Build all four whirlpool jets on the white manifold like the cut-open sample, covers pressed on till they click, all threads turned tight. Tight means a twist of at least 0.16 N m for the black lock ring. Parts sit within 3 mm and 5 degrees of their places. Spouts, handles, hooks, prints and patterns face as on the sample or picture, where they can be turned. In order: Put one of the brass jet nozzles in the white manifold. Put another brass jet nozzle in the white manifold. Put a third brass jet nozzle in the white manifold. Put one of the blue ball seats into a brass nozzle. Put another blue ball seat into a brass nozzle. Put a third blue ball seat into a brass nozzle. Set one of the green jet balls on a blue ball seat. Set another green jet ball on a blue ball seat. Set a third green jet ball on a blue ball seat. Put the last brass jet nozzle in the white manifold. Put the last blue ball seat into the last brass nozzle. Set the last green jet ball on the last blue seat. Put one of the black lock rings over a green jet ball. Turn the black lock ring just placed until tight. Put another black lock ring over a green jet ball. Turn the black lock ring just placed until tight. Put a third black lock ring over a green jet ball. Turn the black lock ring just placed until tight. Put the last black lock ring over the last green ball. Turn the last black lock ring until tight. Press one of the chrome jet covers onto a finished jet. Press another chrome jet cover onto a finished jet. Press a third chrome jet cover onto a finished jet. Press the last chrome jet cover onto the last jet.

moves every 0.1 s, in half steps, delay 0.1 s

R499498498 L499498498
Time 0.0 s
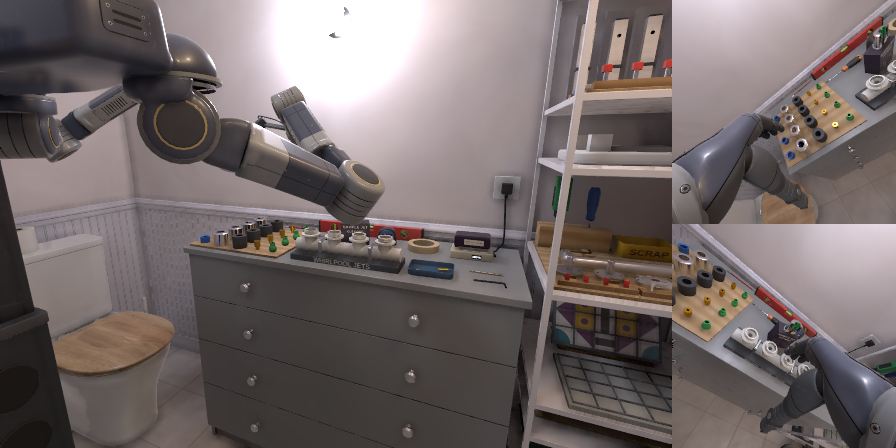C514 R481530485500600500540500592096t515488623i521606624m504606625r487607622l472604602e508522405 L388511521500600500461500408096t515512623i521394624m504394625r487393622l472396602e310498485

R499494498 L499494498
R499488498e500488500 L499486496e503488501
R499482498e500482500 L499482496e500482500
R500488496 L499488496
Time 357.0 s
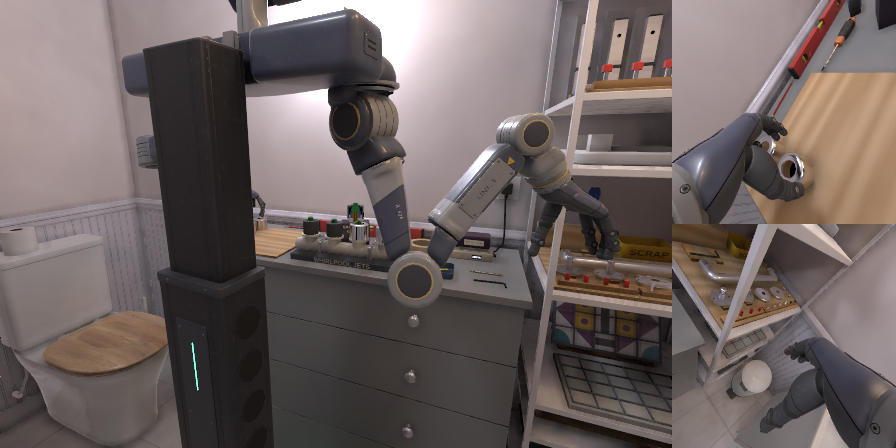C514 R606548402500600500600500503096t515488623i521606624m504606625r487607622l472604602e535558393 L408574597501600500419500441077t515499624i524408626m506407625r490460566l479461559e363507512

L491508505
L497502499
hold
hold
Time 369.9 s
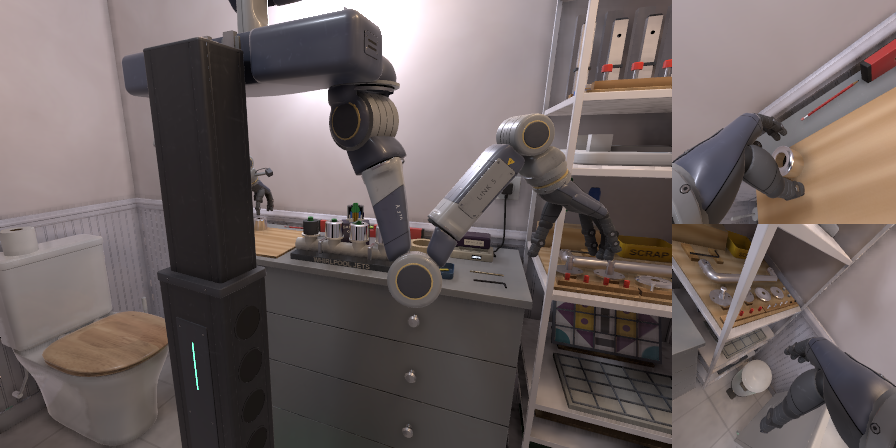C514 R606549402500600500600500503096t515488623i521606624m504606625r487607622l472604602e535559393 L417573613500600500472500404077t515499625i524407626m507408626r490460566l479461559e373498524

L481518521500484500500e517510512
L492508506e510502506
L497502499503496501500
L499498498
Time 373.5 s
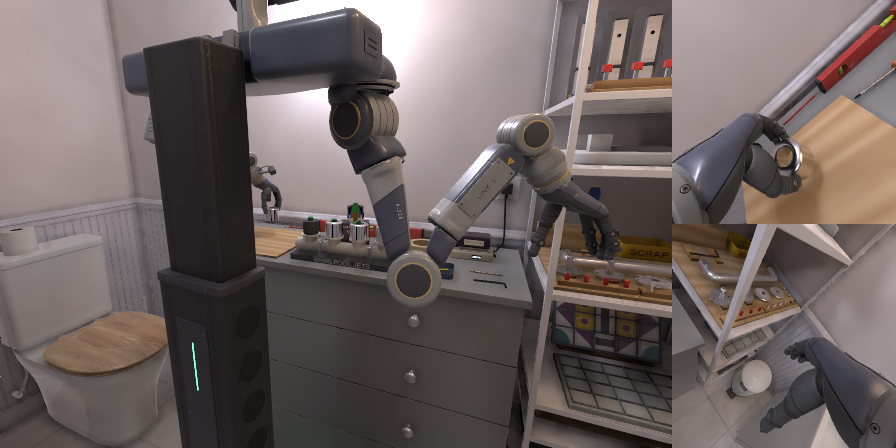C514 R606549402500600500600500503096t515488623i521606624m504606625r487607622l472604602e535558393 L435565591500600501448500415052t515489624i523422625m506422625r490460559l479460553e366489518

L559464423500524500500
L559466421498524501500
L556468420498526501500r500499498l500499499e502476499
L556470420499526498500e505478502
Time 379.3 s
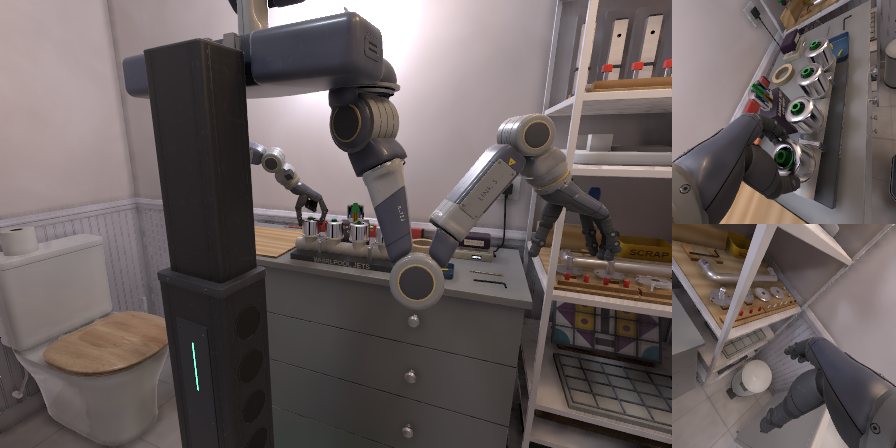C514 R606549402500600500600500503096t515488623i521606624m504606625r487607622l472604602e536559393 L478565532501600500406501467051t514490624i524424625m506424624r490456554l478457550e378491528

Lt501486499i499505500m500506499r500500501l501501501
L498494496t501488499i499505500
Lt501490499m500506498r500501502
Lt501491499i500505499m500506499l501501501
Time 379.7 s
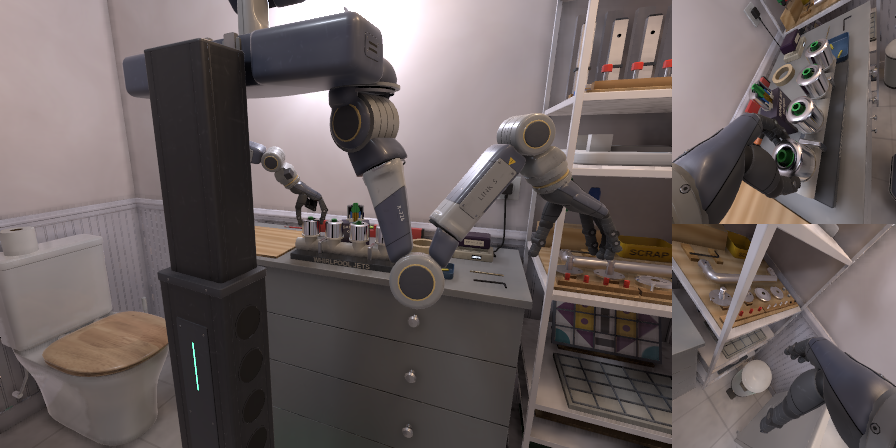C514 R606548402500600500600500503096t515488623i521606624m504606625r487607622l472604602e536559393 L478564532501600500406501467053t514490624i524422626m506423625r490457556l478458551e377490528

Lt501493499i500503499m500504499
L498494496t500498500i500501500m500502500l500499500
Lt500501500i500499500m500499500r500499499l500499499
Lt500502500i500498500m500498500
Lt500503500i500497500m500497500
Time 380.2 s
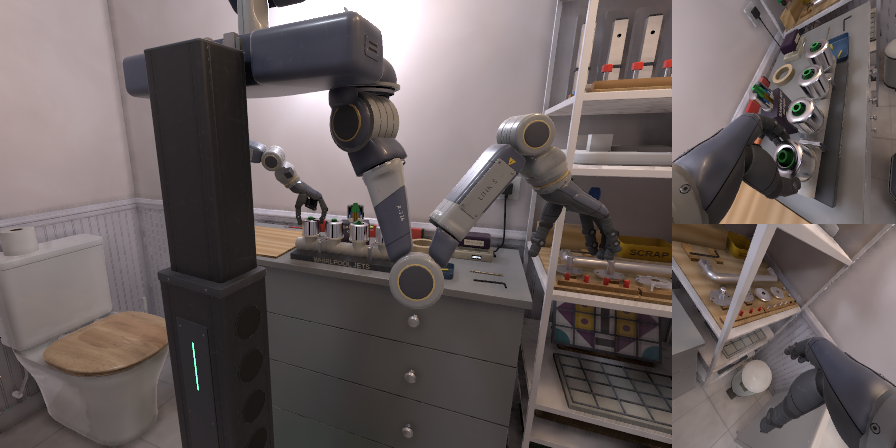C514 R606549402500600500600500503096t515488623i521606624m504606625r487607622l472604602e536559393 L478563531500600500406500467056t513492624i524420626m506421626r490456555l478458550e378489528

Lt500504500i500496500m500496500
L497498499t501510500i499487500m500487500r500502503l500501501
L496490497t501515500i499482500m500481500r500504505l500501504
L494480492t501510500r500502505l501502507e496474497
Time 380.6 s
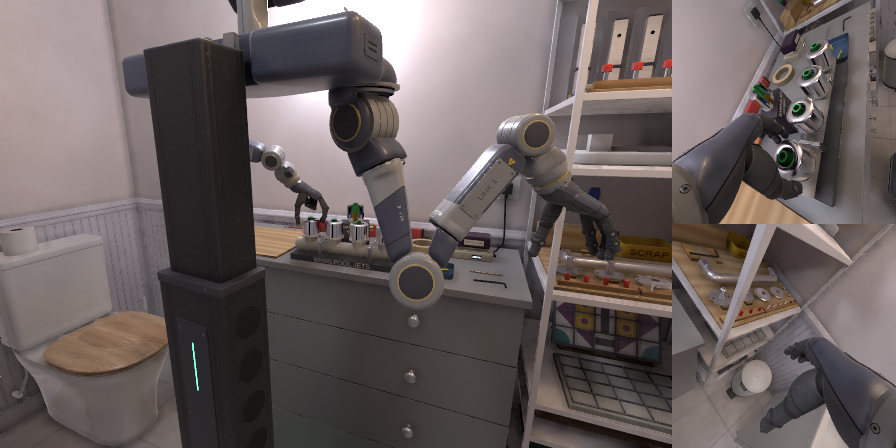C514 R606549402500600500600500503096t515488623i521606624m504606625r487607622l472604602e536559393 L478562531500600500406500467081t514503625i524407626m506407626r490459558l478459552e377489528

L485462483l500501504e487462488
L475446472t501499500m500498499r500500502
L468434463r500500502l500500502
L463430458e459460456
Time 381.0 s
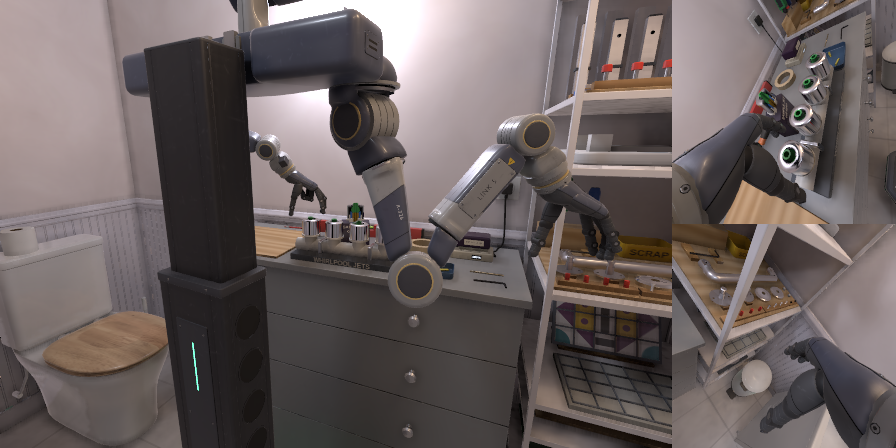C514 R606549402499600500600501503096t515488623i521606624m504606625r487607622l472604602e535558393 L473551526500600500406500467091t515506624i523400626m506400625r490460562l478460556e372479523

L465438462r500500502e457484455
L472452467r500500502l500500501
L480472479
L489488488r500500502l500500501
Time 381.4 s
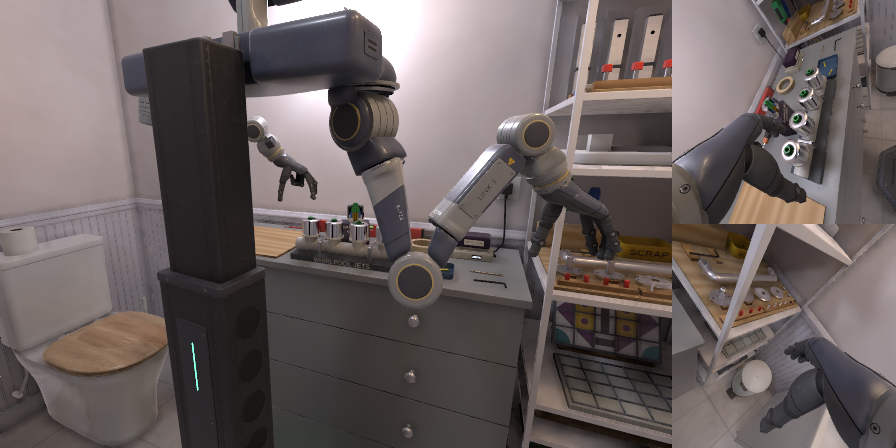C514 R606549402500600500600500503096t515488623i521606624m504606625r487607622l472604602e535558393 L467541519500600500406500467091t515506624i523400626m506400625r490459564l478460558e365475514

L495496494500502500500l501501501
L498498496l501501501
hold
hold
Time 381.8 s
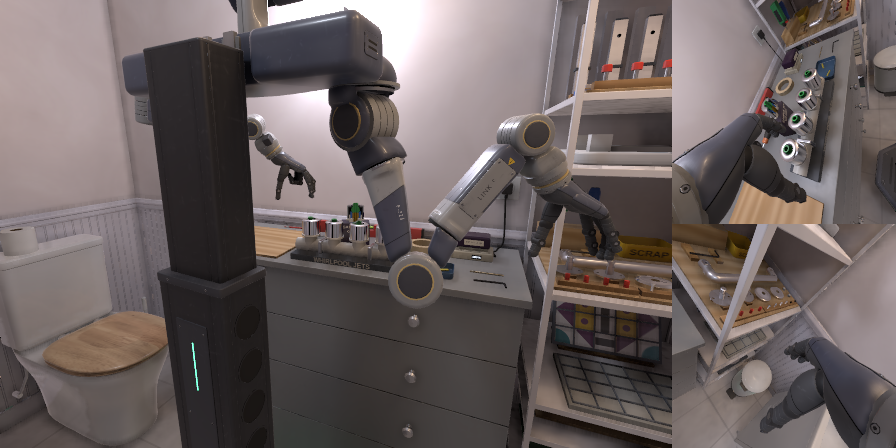C514 R606549402500600500600500503096t515488623i521606624m504606625r487607622l472604602e535558393 L466540518500600500405500468091t515506624i523400626m506400625r490460566l479461559e364475513

hold
hold
hold
hold
